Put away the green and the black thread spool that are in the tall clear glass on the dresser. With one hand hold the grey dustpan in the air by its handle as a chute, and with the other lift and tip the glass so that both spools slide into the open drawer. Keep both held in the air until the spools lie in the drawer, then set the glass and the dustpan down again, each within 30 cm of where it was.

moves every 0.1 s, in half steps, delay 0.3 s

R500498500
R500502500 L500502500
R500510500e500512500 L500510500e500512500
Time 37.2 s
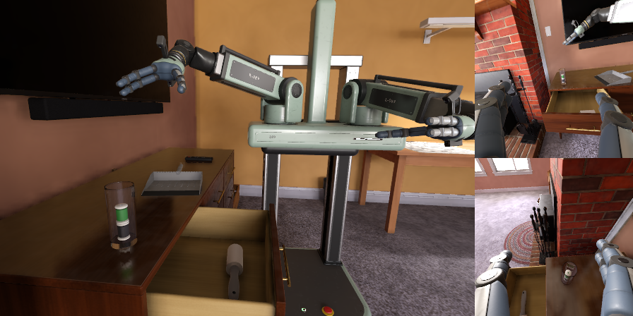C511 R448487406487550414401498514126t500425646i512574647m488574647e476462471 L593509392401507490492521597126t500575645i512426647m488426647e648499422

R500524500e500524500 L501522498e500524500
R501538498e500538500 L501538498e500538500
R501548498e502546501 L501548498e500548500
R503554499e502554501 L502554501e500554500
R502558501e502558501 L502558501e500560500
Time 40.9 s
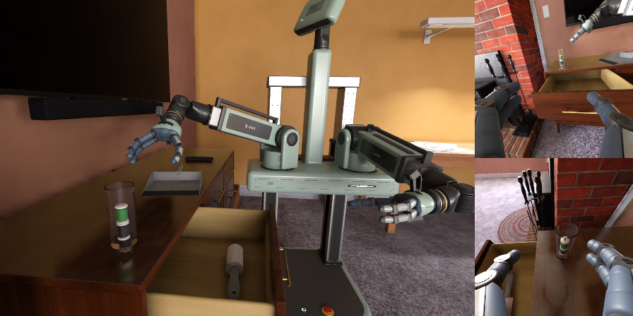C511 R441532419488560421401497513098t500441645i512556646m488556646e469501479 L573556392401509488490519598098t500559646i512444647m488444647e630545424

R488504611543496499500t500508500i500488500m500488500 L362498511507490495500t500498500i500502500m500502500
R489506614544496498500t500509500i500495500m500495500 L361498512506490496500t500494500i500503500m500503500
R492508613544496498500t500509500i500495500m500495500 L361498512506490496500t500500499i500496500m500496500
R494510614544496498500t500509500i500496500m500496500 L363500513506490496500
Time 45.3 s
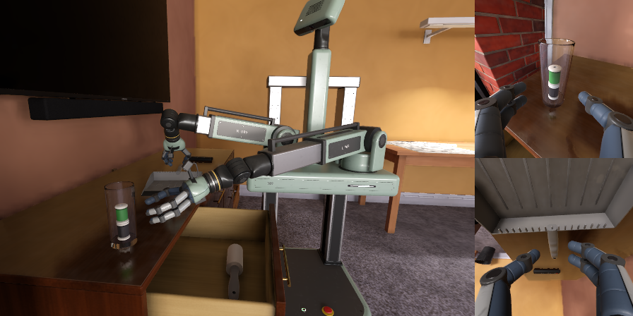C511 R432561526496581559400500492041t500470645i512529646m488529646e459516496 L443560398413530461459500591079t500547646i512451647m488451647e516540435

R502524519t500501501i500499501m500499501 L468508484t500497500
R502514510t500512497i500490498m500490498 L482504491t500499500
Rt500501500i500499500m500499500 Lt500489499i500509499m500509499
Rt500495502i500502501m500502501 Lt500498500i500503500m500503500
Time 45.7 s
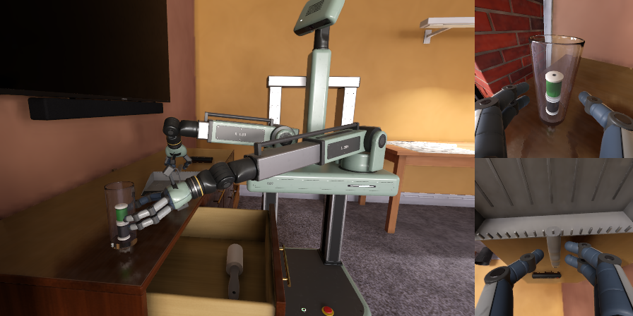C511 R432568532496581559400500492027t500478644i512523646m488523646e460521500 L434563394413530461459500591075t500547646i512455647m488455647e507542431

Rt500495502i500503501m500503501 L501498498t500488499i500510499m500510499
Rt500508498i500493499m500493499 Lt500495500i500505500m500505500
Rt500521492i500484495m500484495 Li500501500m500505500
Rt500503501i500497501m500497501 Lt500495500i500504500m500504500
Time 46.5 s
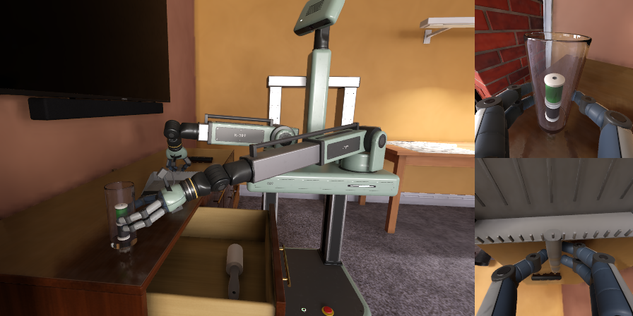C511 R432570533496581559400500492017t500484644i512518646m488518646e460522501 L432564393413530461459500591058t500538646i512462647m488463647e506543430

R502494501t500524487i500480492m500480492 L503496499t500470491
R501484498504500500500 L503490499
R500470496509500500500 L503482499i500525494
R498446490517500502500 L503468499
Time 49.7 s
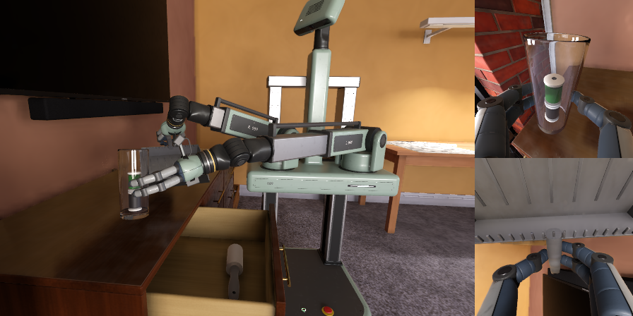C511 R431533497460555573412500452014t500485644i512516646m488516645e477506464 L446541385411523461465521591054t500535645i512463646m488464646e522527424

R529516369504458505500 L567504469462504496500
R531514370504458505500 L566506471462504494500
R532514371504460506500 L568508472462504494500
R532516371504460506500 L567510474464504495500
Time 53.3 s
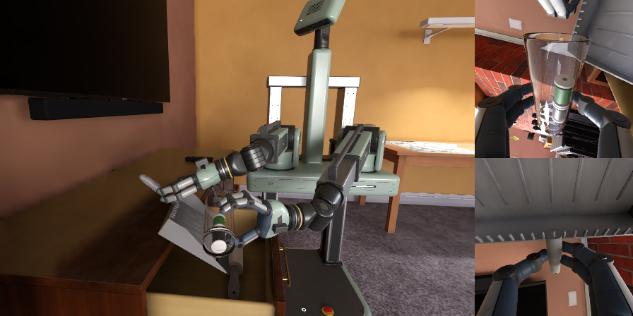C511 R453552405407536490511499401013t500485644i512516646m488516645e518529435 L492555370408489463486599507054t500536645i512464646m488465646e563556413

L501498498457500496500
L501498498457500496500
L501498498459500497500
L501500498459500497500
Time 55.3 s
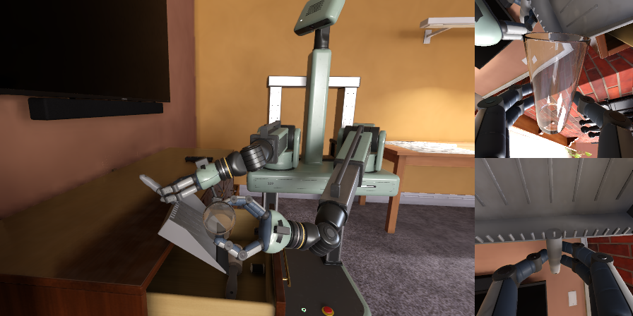C511 R453552405407536490511499401014t500485644i512516646m488516646e518529435 L493556370407473476491582443054t500535645i512464646m488465646e563565405

hold
hold
hold
hold
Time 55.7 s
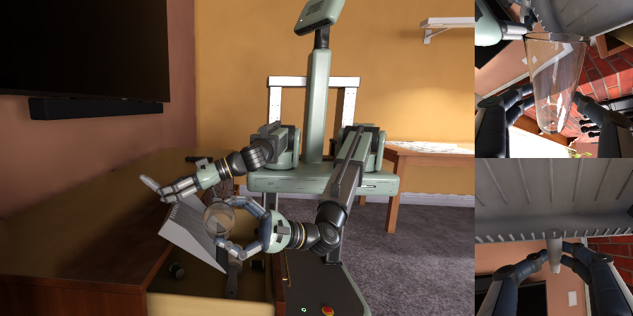C511 R453552405407536490511499401014t500485644i512516646m488516646e518529435 L493556370407473476491582443054t500535645i512464646m488465646e563565405

hold
hold
hold
hold
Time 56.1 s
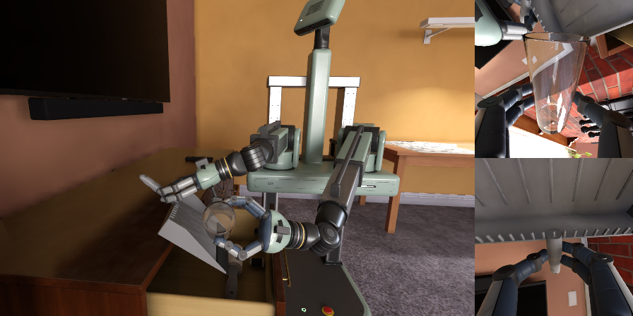C511 R453552405407536490511499401014t500485644i512516646m488516646e518529435 L493556370407473476491582443054t500535645i512464646m488465646e563565405

hold
hold
hold
hold
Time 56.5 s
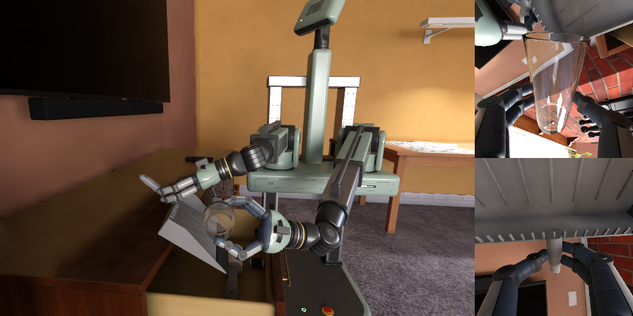C511 R453552405407536490511499401014t500485644i512516646m488516646e518529435 L493556370407473476491582443054t500535645i512464646m488465646e563565405

hold
hold
hold
L502496501511500501500
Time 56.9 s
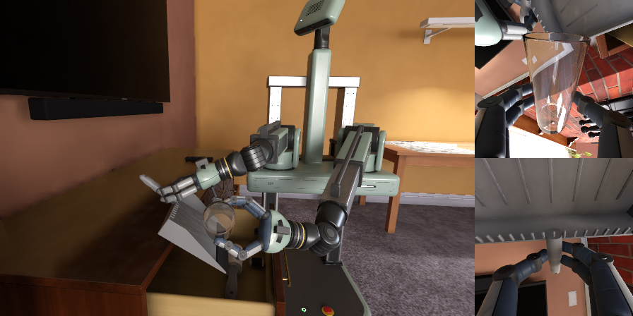C511 R453552405407536490511499401014t500485644i512516646m488516646e518529435 L493556370407473476491582443054t500535645i512464646m488465646e563565405

L501496503521500502500
L501496503535500502500
R501494503 L501496503543500504500
R496480512501506498500t500523488i500478490m500481493 L501496503547500504500
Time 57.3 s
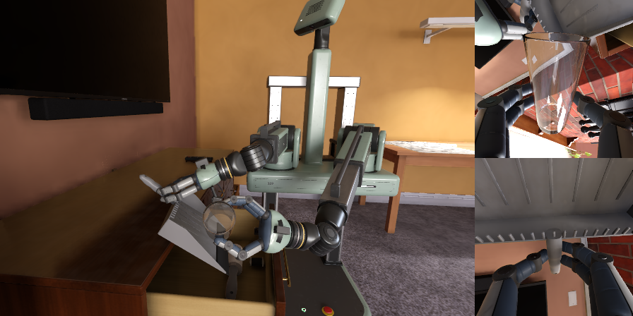C511 R453552405407536490511499401014t500485644i512516646m488516646e518529435 L493556370407474475491583446054t500535645i512464646m488465646e563564406

R489466526500514496500 L501496503549500505500
R482460545501526494500 L501496503547500504500
R477462562500536491500 L502496501546500503500
R473464579500544491500 L500494500543500504500
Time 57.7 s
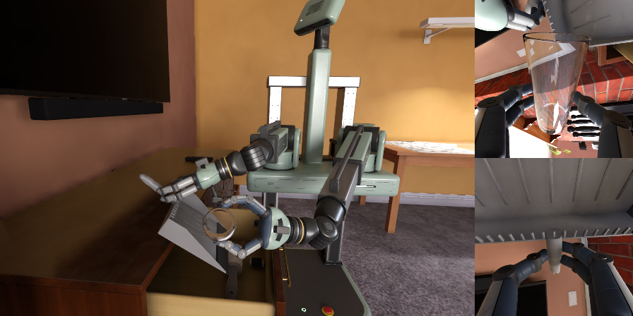C511 R453550406407537491509499400014t500485644i512516646m488516646e517527435 L493556370407478470489594466054t500535645i512464646m488465646e563561409

R472468591498548490500 L500494500541500503500
R469472605498550490500 L500494500541500503500
R467474613498550490500 L502496501541500503500
R467474622498548490500 L502496501541500503500
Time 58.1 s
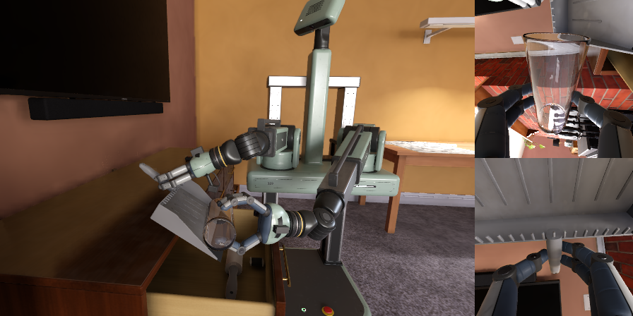C511 R449545416409541509490499401014t500485644i512516646m488516646e512521434 L493555370407485465487599491054t500536645i512464646m488465646e563558412

R468476625497546492500 L500494500541500503500
R470478621497542492500 L493482496542500506500
R472480616497540492500 L483472494544498507500
R471480618496540494500 L469466495546498508500
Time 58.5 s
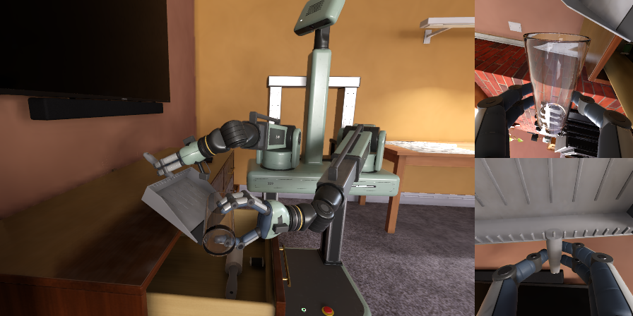C511 R443541435417546532464499407014t500485644i512516646m488516646e504515439 L493555370408492463486598514054t500536645i512464646m488465646e563554413

R473480623495540493500 L460464500547498508500
R472480629495542493500 L450464506546496510500
R473480632495542493500 L444462509548496511500
R473478632496542495500 L434464516548496511500
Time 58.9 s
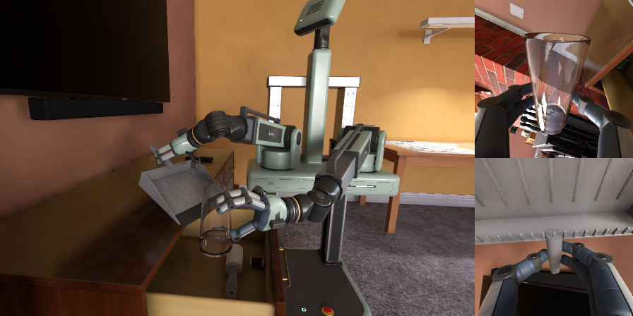C511 R439538455428550548444499417014t500485644i512516646m488516646e495512447 L489552370408498461482591537054t500535645i512464646m488465646e559547413

R475478633497542496500 L430464518549496509500
R477478634499544497500 L423468524547494508500
R477478634498546499500 L419470526547494508500
R478478630498546499500 L417474532547494508500
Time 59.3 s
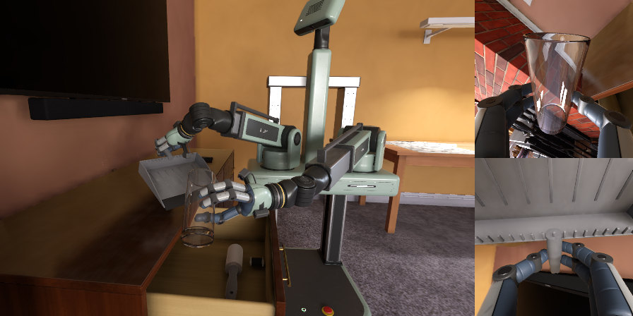C511 R434536476443554562426499432014t500485644i512516646m488516646e485508457 L480547371409504459477577560054t500535645i512464646m488465646e550540415

R480480627500548500500 L415474535549494509500
R484480620500548500500 L414478537550494508500
R485482613500548500500 L416482538550494508500
R488486608500548500500 L421488536548494507500
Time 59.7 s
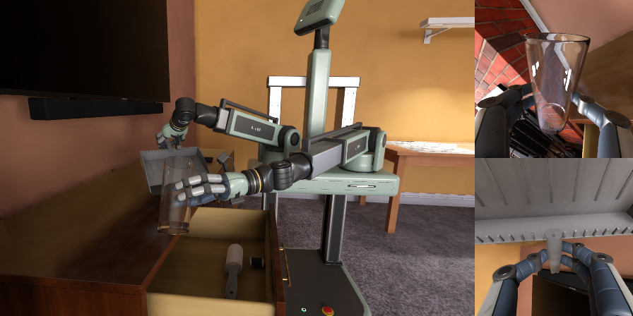C511 R431533498461555573412500453014t500485644i512516646m488516646e473505468 L466543375410511459472558577054t500535645i512464646m488465646e538534419

R488492602500548500500 L425492536546494508500
R493508584498538499500 L430494536545492505500
R498528566496524498500 L430498536545492505500
R506562546487512498500 L432504537545492505500
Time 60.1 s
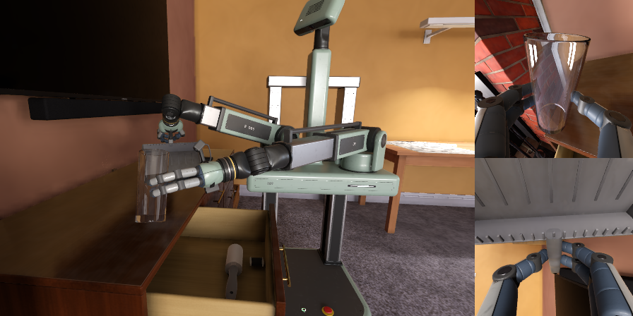C511 R428530517482556581402500478014t500485644i512516646m488516646e460503478 L453541381410519460468534588054t500535645i512464646m488464646e525528422

R513590536480504499500 L434510536542492506500
R518608527473502500500 L437520540531492505500
R518614523470500498500 L442534538519492503500
R517608520470500498500 L458564530
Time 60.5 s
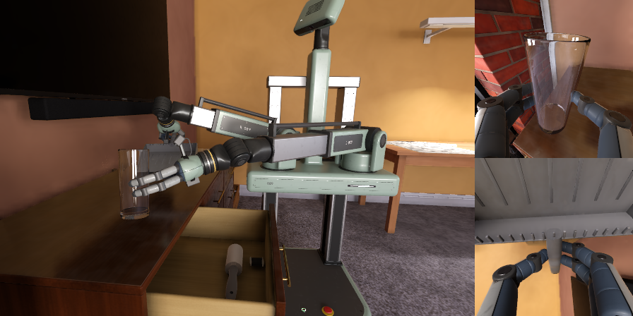C511 R428537527494558581400501492013t500485644i512516646m488516646e456507486 L441541387411526462463511592054t500535645i512464646m488464646e514525426

R514598516470500498500 L477586515
R513584514471500499500 L493592505
R510572512474500498500 L500580500
R507556508480500499500 L503560499
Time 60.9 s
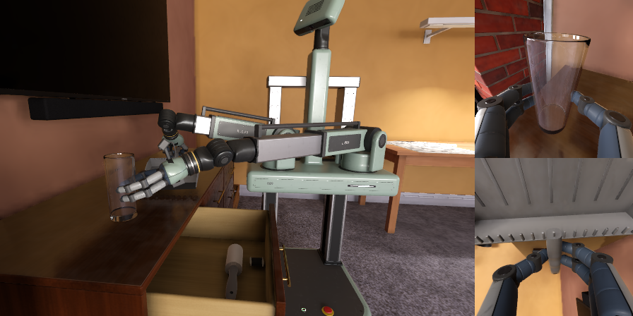C511 R431555531495570571400500492013t500485644i512516646m488516646e458516494 L432549393413529461460500592054t500535645i512464646m488464646e507532430

R504540506485500499500 L503540499
R504522502 L503520499
R502510501 L503508499
hold
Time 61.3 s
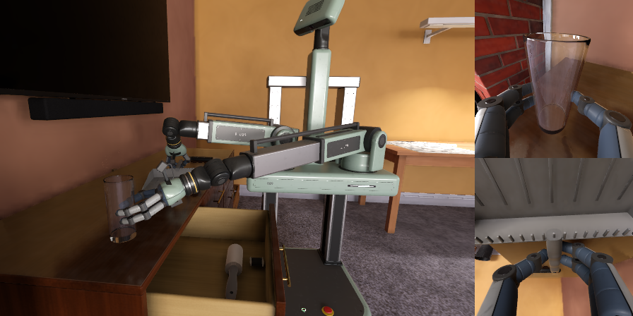C511 R432567533496579561400500493013t500485644i512516646m488516646e459521500 L432561393413529461460500591054t500535645i512464646m488464646e506542430

hold
hold
hold
hold
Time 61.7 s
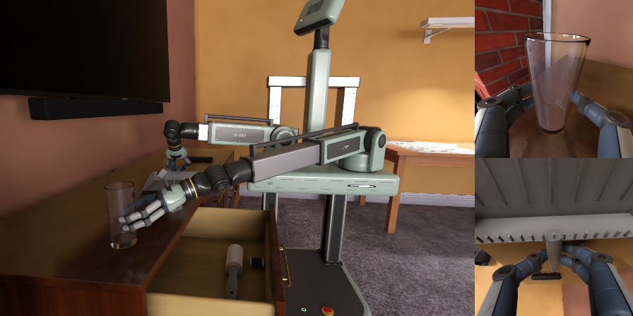C511 R432569533496581559400500493013t500485644i512516646m488516646e460522501 L432563393413529461460500591054t500535645i512464646m488464646e506543430

hold
L504496497
hold
hold
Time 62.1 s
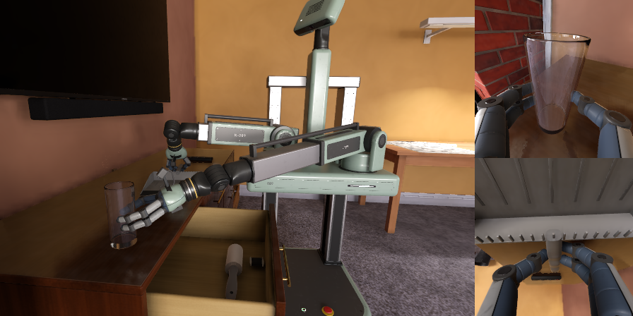C511 R432570533496581559400500492013t500485644i512516646m488516646e460522501 L432563393413529461460500591054t500535645i512464646m488464646e506543430

hold
Rt500518492i500483493m500486495 L501498498t500478495i500519496m500519496
Rt500506498i500494498m500495499 Lt500492499i500507499m500506499
Rt500499500i500501500m500501500 Lt500501500i500499500m500499500
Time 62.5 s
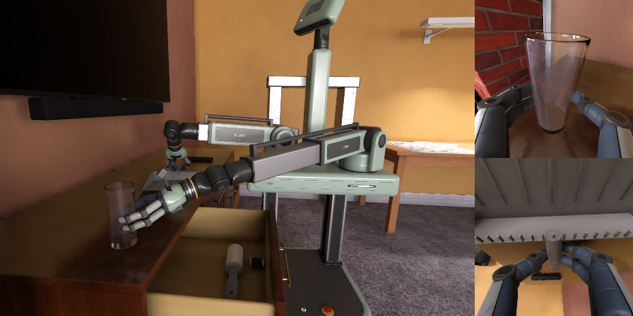C511 R432570533495581559400500492013t500485644i512516646m488516646e460522501 L432563393413529461460500591054t500535645i512464646m488464646e506543430

Rt500497500i500503500m500503500 Lt500503500i500497500m500497500
Rt500496500i500505500m500505500 Lt500504500i500495500m500495500
Rt500492500i500508500m500508500 Lt500507500i500493500m500493500
Ri500506500 Li500496500m500495500
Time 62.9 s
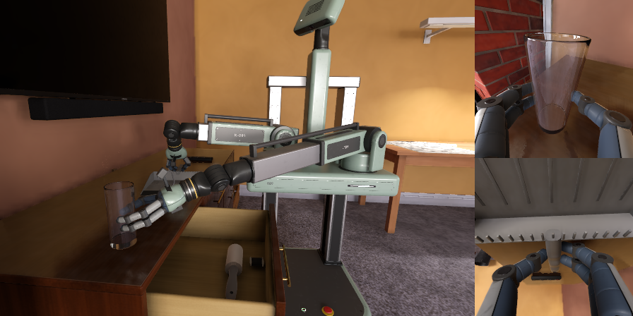C511 R432569533496581559400500492017t500483645i512517646m488517646e460522501 L432563393413529461460500591058t500538645i512462646m488463646e506543430

Rt500495500m500504500 Lt500503500
R503496499t500493501i500506500m500506500 L504498500t500506500i500496500m500495500
R503492495t500484501i500515501m500515500 L513494505t500514500i500486500m500486500
R503484490 L524488510
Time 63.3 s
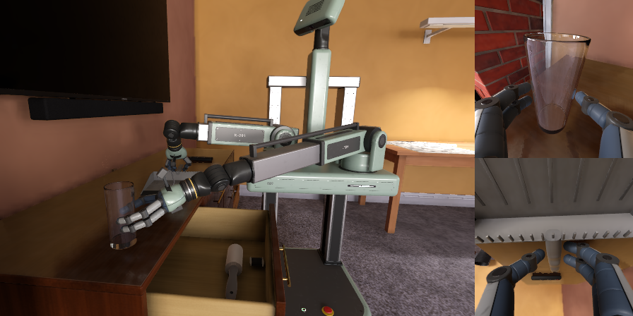C511 R432570533496581559400500492032t500476645i512524646m488524646e459522501 L432563393413529461460500591070t500544645i512457646m488457646e506543430

R504474484i500510500 L543478517t500509500
R505462478 L557468525m500496500
R504450471 L574452531
R504442466 L583440536
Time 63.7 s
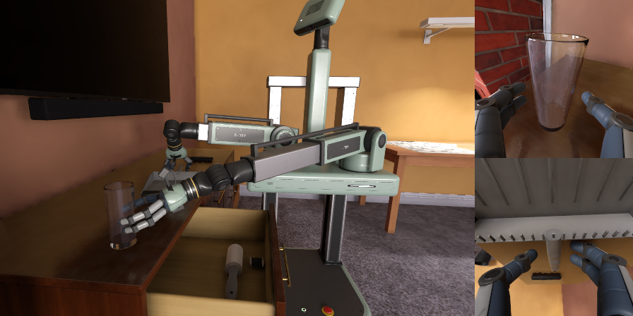C511 R432568532496581559400500492058t500461646i512537647m488537647e460520500 L434563394413529461460500591094t500556645i512445647m488445647e509542431

R504434466 L586428537
R505434469 L585422536
R504438471 L573424533
R503448477 L561432526
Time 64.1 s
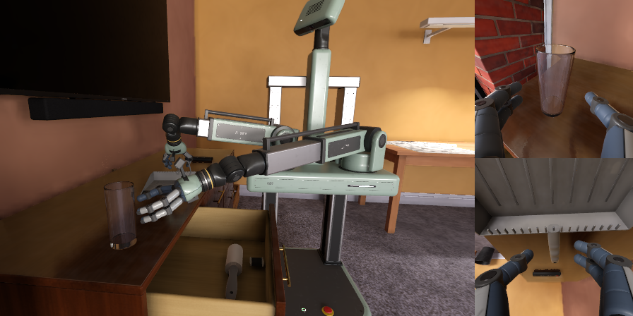C511 R432561528496581559400500492063t500459646i512539646m488539646e460514496 L445555399413529461460500591098t500558645i512443646m488443647e521534437

R504464484 L539454516
hold
hold
hold
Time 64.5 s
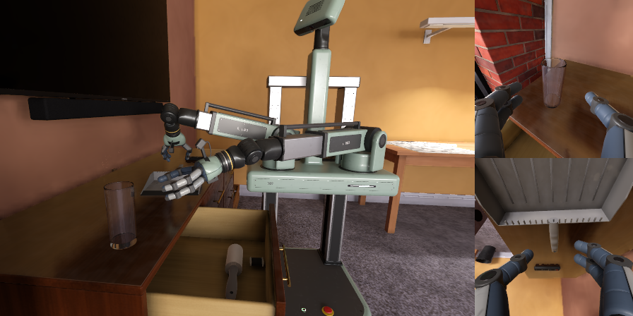C511 R433552524496581559400500492063t500459646i512539646m488539646e459507493 L456544404413529461460500591098t500558645i512443646m488443647e531525442

hold
hold
hold
hold
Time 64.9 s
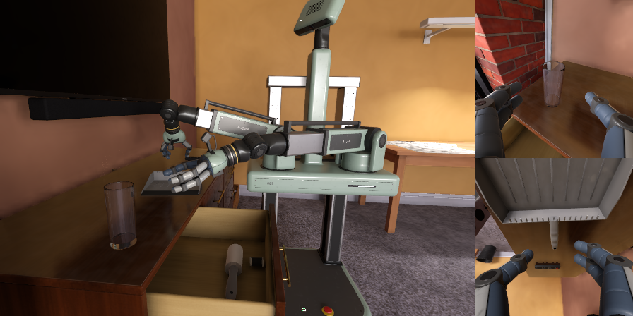C511 R433550523496581559400500492063t500459646i512539646m488539646e459507493 L458542405413529461460500591098t500558645i512443646m488443647e532525442

hold
hold
hold
hold
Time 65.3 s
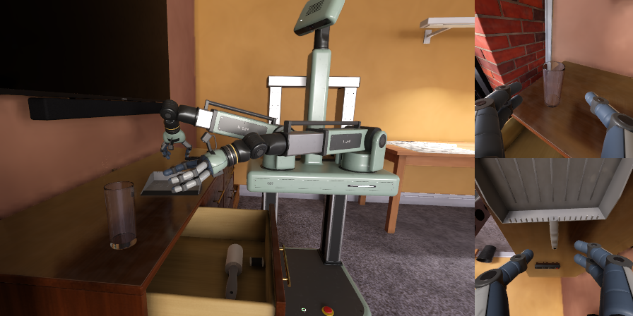C511 R433550523496581559400500492063t500459646i512539646m488539646e459507493 L458542405413529461460500591098t500558645i512443646m488443647e532525442

hold
hold
hold
hold
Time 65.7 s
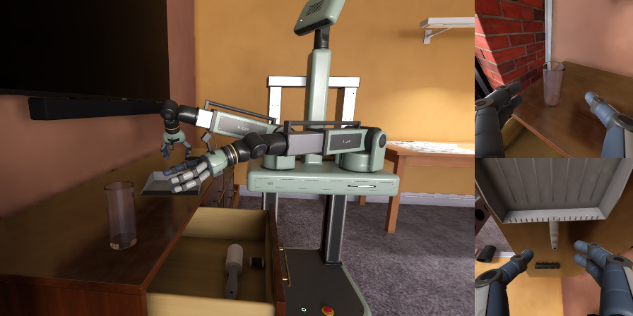C511 R433550523496581559400500492063t500459646i512539646m488539646e459507493 L458542405413529461460500591098t500558645i512443646m488443647e532525442

hold
hold
hold
hold
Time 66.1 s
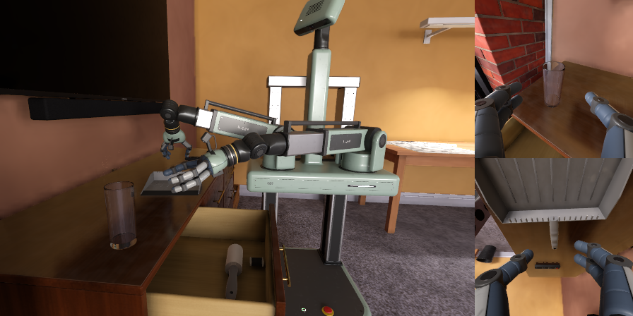C511 R433550523496581559400500492063t500459646i512539646m488539646e459507493 L458542405413529461460500591098t500558645i512443646m488443647e532525442

done
